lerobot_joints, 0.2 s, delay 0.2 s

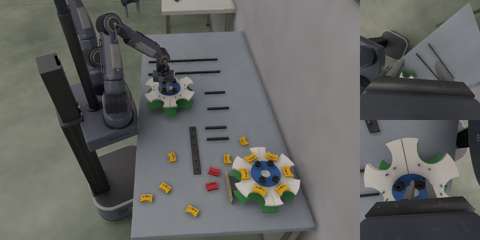R joints -74 53 -62 117 37 47 108, 360 -57 969, 0 0 -100, -90 43 0, 26. L joints 20 0 8 85 -20 91 -80, 365 388 1222, 0 0 -100, 92 39 0, 81. Torso joints 574. Base. Camera -81 -1185 2036, 29 61 -74, 90 -44 -1
{"right_j1.pos": -74.1, "right_j2.pos": 52.7, "right_j3.pos": -62.0, "right_j4.pos": 117.3, "right_j5.pos": 36.8, "right_j6.pos": 47.0, "right_j7.pos": 108.0, "right_grip.pos": 24, "left_j1.pos": 19.6, "left_j2.pos": -0.1, "left_j3.pos": 8.0, "left_j4.pos": 85.3, "left_j5.pos": -19.9, "left_j6.pos": 90.5, "left_j7.pos": -79.5, "left_grip.pos": 74, "t1.pos": 574.3, "forward.pos": 0.0, "left.pos": 0.0, "turn_left.pos": 0.0}

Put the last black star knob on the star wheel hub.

{"right_j1.pos": -77.4, "right_j2.pos": 59.1, "right_j3.pos": -68.6, "right_j4.pos": 117.0, "right_j5.pos": 44.8, "right_j6.pos": 52.4, "right_j7.pos": 131.2, "right_grip.pos": 38, "left_j1.pos": 19.6, "left_j2.pos": -0.2, "left_j3.pos": 8.0, "left_j4.pos": 85.3, "left_j5.pos": -19.9, "left_j6.pos": 90.6, "left_j7.pos": -79.5, "left_grip.pos": 74, "t1.pos": 573.8, "forward.pos": -0.1, "left.pos": 0.1, "turn_left.pos": 0.0}
